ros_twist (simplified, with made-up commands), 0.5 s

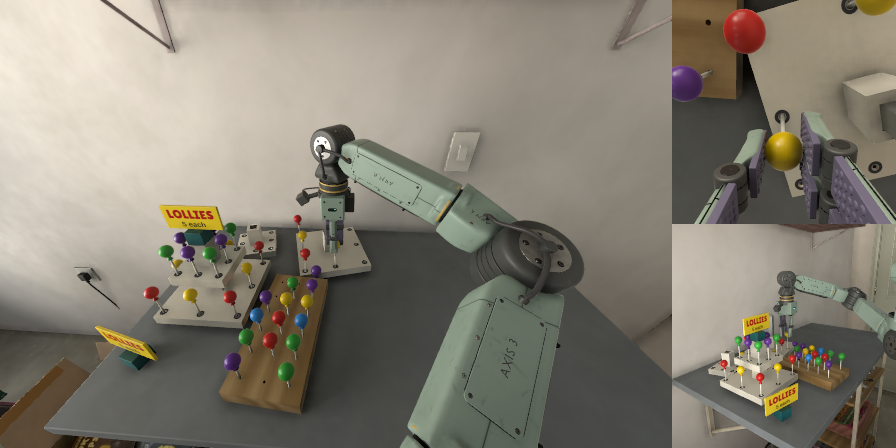R 659 220 118, 0 0 -100, 94 33 0, 23. Base. Camera 238 35 472, 77 33 -54, 39 -92 0

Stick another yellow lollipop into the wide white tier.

twist: {linear: {x: 0.000, y: 0.000, z: -0.019}, angular: {x: 0.00, y: 0.00, z: 0.00}}
gripper: {position: 0.033}
cmd_vel: {linear: {x: 0.000, y: 0.000}, angular: {z: 0.000}}
